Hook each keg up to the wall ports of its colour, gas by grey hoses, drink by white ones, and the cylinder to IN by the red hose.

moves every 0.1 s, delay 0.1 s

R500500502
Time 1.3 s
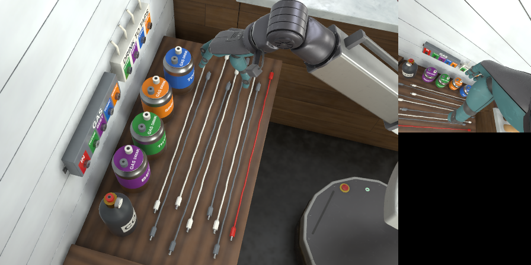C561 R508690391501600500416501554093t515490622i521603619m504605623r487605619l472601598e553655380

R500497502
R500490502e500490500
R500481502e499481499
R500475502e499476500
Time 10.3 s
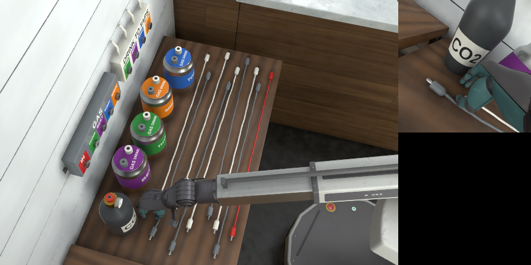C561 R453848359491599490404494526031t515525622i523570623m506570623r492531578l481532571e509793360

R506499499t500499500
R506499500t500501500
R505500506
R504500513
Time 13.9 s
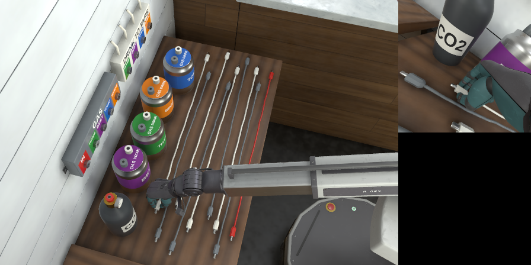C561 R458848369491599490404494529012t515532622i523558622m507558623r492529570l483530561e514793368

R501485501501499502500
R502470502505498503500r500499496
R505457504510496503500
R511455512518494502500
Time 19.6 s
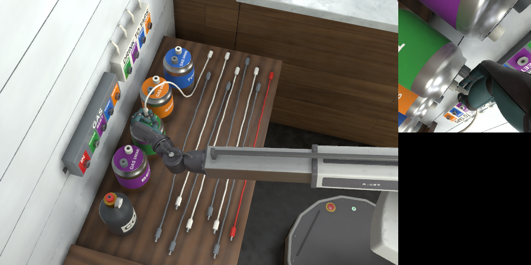C561 R449800433502511599400504501011t512532621i523559622m505558623r492528564l483531556e500784380

hold
hold
hold
hold
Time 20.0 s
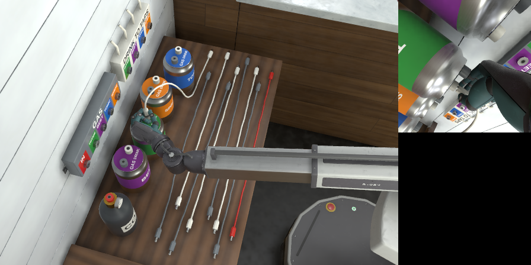C561 R449800433502511599400504501011t512532621i523559622m505558623r492528564l483531556e500784380

hold
hold
hold
hold
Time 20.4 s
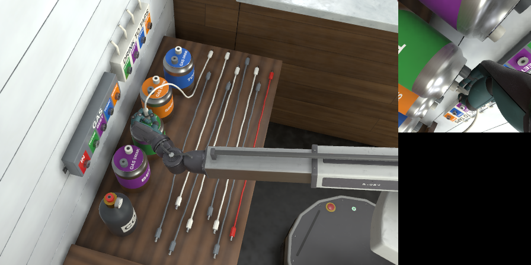C561 R449800433501511599400504501011t512532621i523559622m505558623r492528564l483531556e500784380

hold
hold
hold
hold
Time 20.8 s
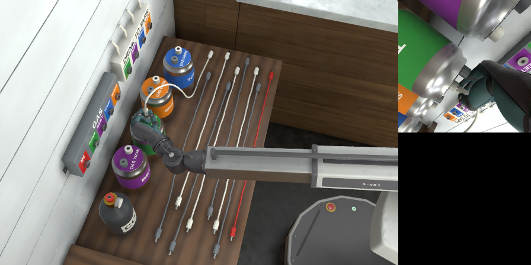C561 R449800433501511599400504501011t512532621i523559622m505558623r492528564l483531556e500784380

hold
hold
R501504503t503511496i499494498m501494497r500500499
R501503504t499500500i500499500m500499500r500500501
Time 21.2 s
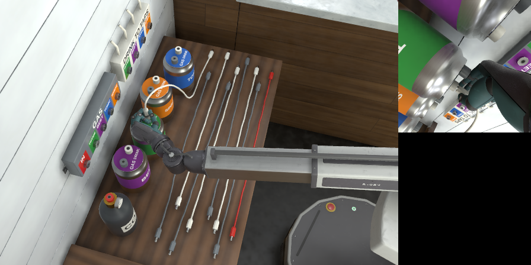C561 R449800433502511599400504501012t512532621i523559622m505558623r492528564l483531556e500784380

R501501504t500499500i500501500m500501500r499500500
R501499504r500500499
Rt501500500i500501500m500501500r500500499
R500497503t500499500i500501500m500501500
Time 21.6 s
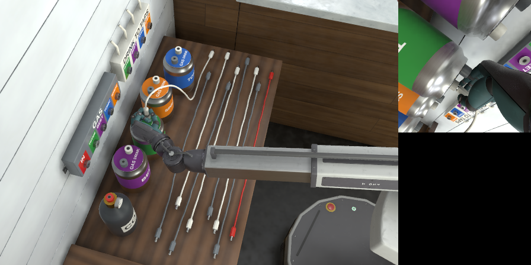C561 R449800433502511599400504501016t512530622i524561623m505560623r492528564l483531556e500783380

R501491503500500502500t500496500i500504501m499505500
R501485504500500505500t500495499i500504500
R501489503t501498500i500504500m500504500r500500502l500500502
Rt502501500i500502500m501502500r500500503l500500508
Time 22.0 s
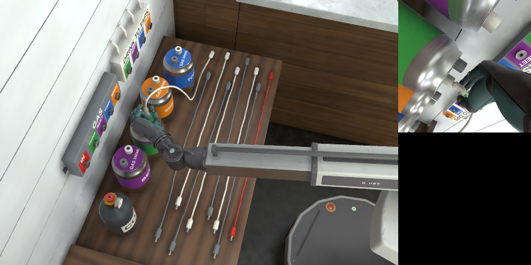C561 R449795435502511599400500502023t512526621i524564623m504564623r492528565l483531556e500781381

Rt502503501r499502508l500500506
Rt502502501m501501500r499501506l500501510
Rt502502500l500501507
Rr500501503l500501505
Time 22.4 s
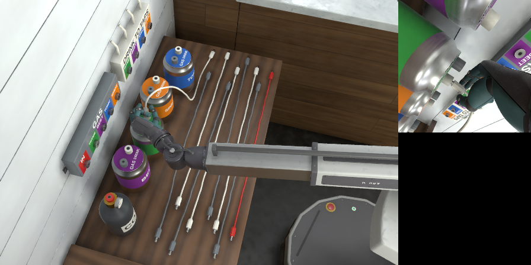C561 R449795434501511599400500501022t514529622i524566623m506566623r491530574l482531566e501780381

Rt501504500i500496500m501496500r500502504l500502505
Rt500505500i500494499m501494499
Rl500501503
Rt500499500i500496500m500494500
Ri500503500
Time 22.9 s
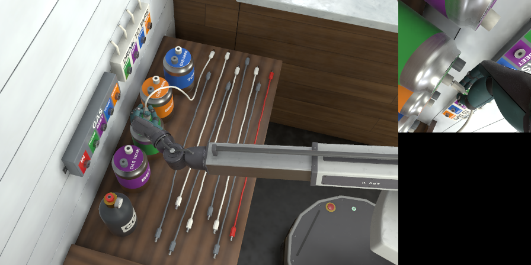C561 R450795434501511599400500501014t515532622i524561622m507560622r491532578l482532570e501780381

Rm500496500
Rm500495500
Rt500501500m500495500
Rt501507498i500496499m499498499
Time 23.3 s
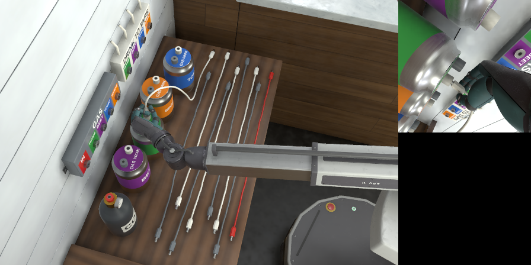C561 R449795434501511599400500501014t515530622i524564623m507555623r491532578l482532570e501780381

Rt503523491i498487496m499491494r500499497l501500498
Rt504528488i498484496m499488493r500499496l502499496
Rt503525489i498488496m499489494r500499496
Rt505528486i498486495m498488493r500499496l502499496
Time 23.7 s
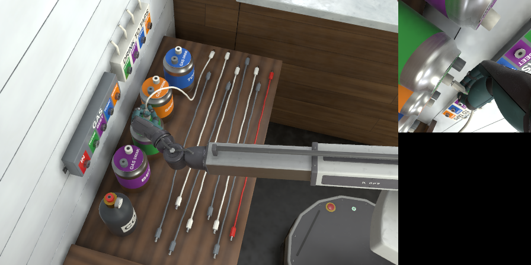C561 R450795435501511599400500501007t514534621i524559622m508553622r491531576l483531567e501780381

Rt506534483i497482494m497484492r500499496l501499496
Rt506534482m498484491r500499496l501499496
Rt507538478i496479492m498483490r500499496l501499496
Rt508543473i495476490m498480487r500499496l501500497
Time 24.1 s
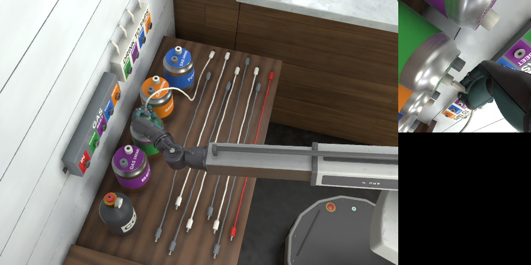C561 R449795434501511599400500501004t513535621i524558622m506550621r492530572l483530562e500780381

Rt511544470i494475489m497479487r500499496l501500497
Rr500499496
Rr500500496l500501498
R500502501t511545469m497478486r500500496
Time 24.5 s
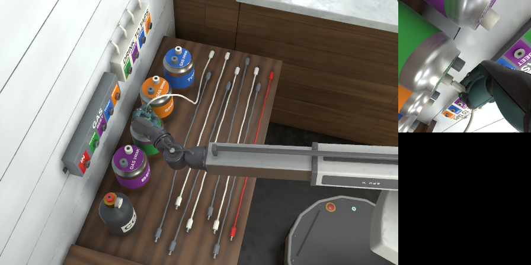C561 R449795434501511599400500501001t512537621i524557622m506549621r492529568l484530559e501780381

R500503500i494475488l500501499
R500505500r500500497
R500507500
R500509500
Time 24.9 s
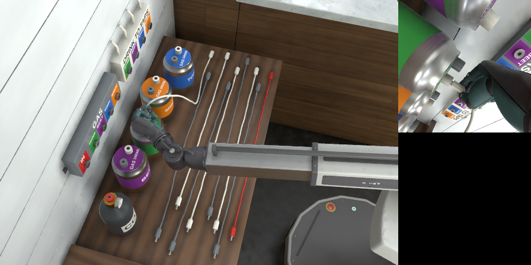C561 R449795434501511599400500501001t511536621i524557622m506548621r492529565l483531557e500781381

R500512500
R499514500
R499515499
hold
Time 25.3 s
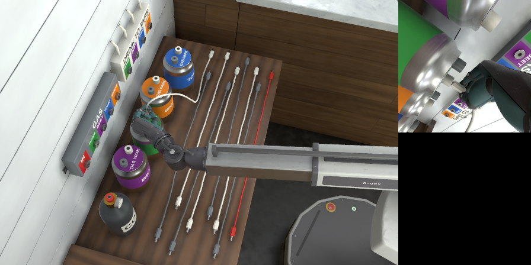C561 R449796434501510599400500501000t510537621i524557622m506548621r492529565l483531556e500782381

R500510499
R501506499
R502504499
R503503499
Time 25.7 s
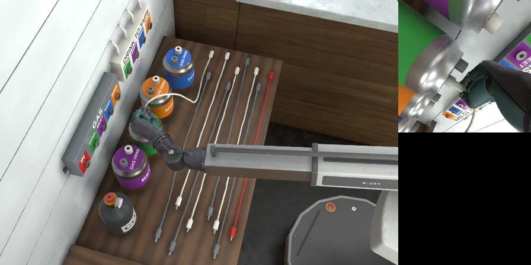C561 R448797434501511599400500501000t510539621i524558622m506549622r492529565l483531556e499782381

hold
hold
R502502500t512543471i494473488
R502501500t510537478i495479491m498484489r500500501l500500502
R502500500t507515493i498493498m500500497r499501505l500500505
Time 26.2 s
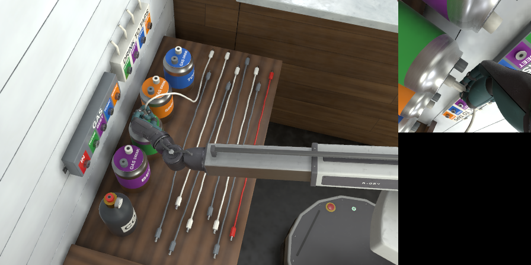C561 R449796434501511599400500501000t510539621i524559622m506549622r492529565l483531556e500781381

Rt505494500i499505500m500515500r499501506l500500510
Rt504489501i498507501m501517501r499502511l500500508
R501500499t504487502i499506501m500516501r500502508
R501499500t503490501i499505500m500507500r500501503l500501503
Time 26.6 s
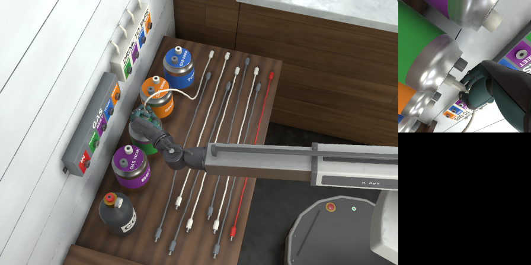C561 R449796434501511599400500501017t515532621i524565623m507564623r491530575l483531565e500781381

Rt500497501i499501500m500501500r500501502l499502505
Rt499501500
Ri500499500l500501502
R500500500t499500500i500501500m500501500l500500501
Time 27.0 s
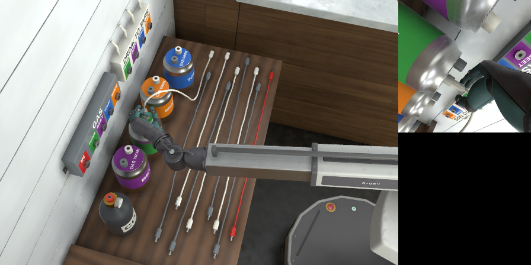C561 R449796434501511599400500501025t515527622i523567623m507567623r491531578l482532570e500781381

R500497495t500499500l500500501
R503494489499499501500
R514488485495498500500
R527484485490498499500
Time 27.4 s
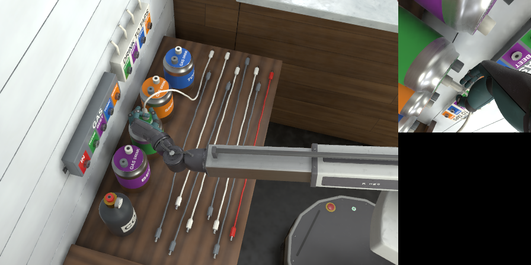C561 R450795431500512599400500500026t515527622i523568623m507568623r491532578l482532570e503778378

R541484495483500499500
R550489510478501498500
R554496526477502498500
R553503536478503499500
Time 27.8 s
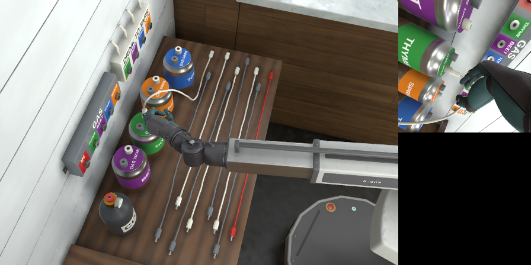C561 R465790429500533594400501500027t515527622i523568623m507568623r491532578l482532570e517766379

R549510545479505500500
R543514550480505501500
R537519554480506501500
R532521556482506502500
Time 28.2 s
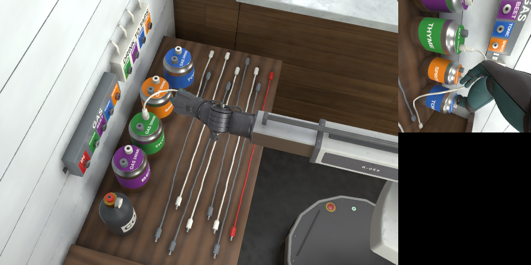C561 R488795448505563577400502505027t515527622i523568623m507568623r491532578l482532570e538758405

R527524558483506504500
R524526559484506505500
R521527560486506505500
R519527560487506505500
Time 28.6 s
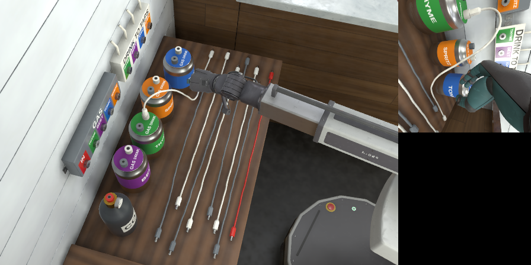C561 R500806472507580559401498514027t515527622i523568623m507568623r491532578l482532570e546763431

R518529560488506505500
R516529559490506505500
R514529559492506505500
R511531556493506504500
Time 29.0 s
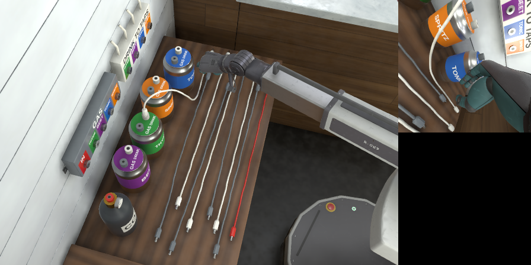C561 R507817493505589546403494522027t515527622i523568623m507568623r491532578l482532570e550769451

R503534541494504502500
R495536524495502500500
R492528510497500499500
R495517503
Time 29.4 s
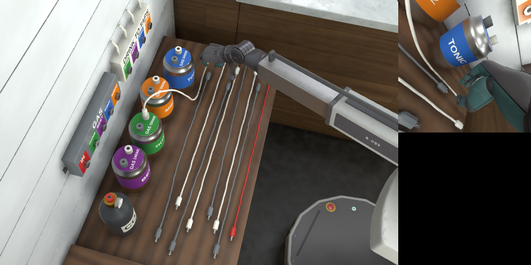C561 R508833511505593537404494529027t515527622i523568623m507568623r491532578l482532570e550782471

R497508500499500500500
R499502500
hold
hold
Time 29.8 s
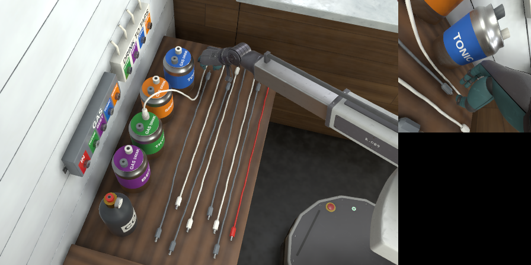C561 R507837512505593535404494529027t515527622i523568623m507568623r491532578l482532570e549784472

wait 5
R502502503t500501500i500499500m500499500
R505506507501501500500
R508510512
R510512515501502500500
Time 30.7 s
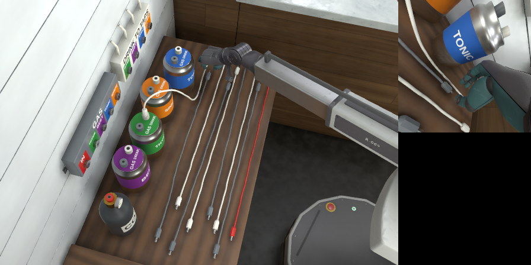C561 R508838513505593536404494529026t515527622i523568623m507568623r491532578l482532570e550785473

R510515515
R508517512501501499500
R505516508
R503513505
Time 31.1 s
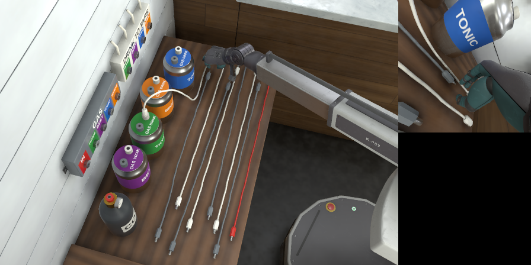C561 R512845519506593537405494531025t515528622i523567623m507567623r491532578l482532570e552792478

R501509502
R500506501
hold
hold
